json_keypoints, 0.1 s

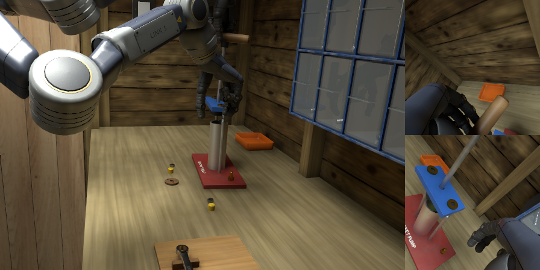R 597 -25 203, -4 2 -100, 88 48 -2, 61, tips 15 9 124, 24 85 126, 6 84 126, -10 40 66, -22 39 59. L 635 115 370, 6 0 -100, -62 -79 -4, 18, tips 15 -25 125, 21 -63 124, 3 -54 126, -13 -54 122, -28 -57 109. Base. Camera 429 -817 377, 17 95 -27, 99 -16 5
{"right": {"points": [601.2, -27.7, 323.1, 561.5, -44.7, 204.2, 632.4, -6.2, 202.3], "thumb": [15.3, 8.9, 124.3], "index": [23.7, 84.7, 125.7], "middle": [6.5, 84.4, 125.6], "ring": [-10.0, 40.1, 66.0], "little": [-21.6, 38.9, 59.4]}, "left": {"points": [628.2, 115.5, 490.3, 623.4, 100.4, 369.8, 647.1, 130.6, 371.2], "thumb": [15.2, -25.3, 124.7], "index": [20.7, -63.4, 124.3], "middle": [3.5, -54.1, 126.0], "ring": [-12.7, -54.1, 121.7], "little": [-27.8, -56.6, 109.1]}, "base": [0.0, 0.0, 0.000]}

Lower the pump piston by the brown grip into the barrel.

{"right": {"points": [601.1, -27.7, 323.2, 561.3, -44.7, 204.2, 632.3, -6.2, 202.4], "thumb": [15.2, 9.0, 124.3], "index": [23.6, 84.9, 125.7], "middle": [6.4, 84.6, 125.6], "ring": [-10.0, 40.1, 65.6], "little": [-21.4, 38.9, 59.5]}, "left": {"points": [629.8, 115.6, 487.6, 629.5, 106.4, 367.4, 644.1, 124.9, 368.3], "thumb": [14.5, -37.3, 122.2], "index": [20.7, -62.1, 123.9], "middle": [4.6, -43.0, 120.0], "ring": [-12.7, -54.4, 121.7], "little": [-27.7, -56.5, 109.1]}}
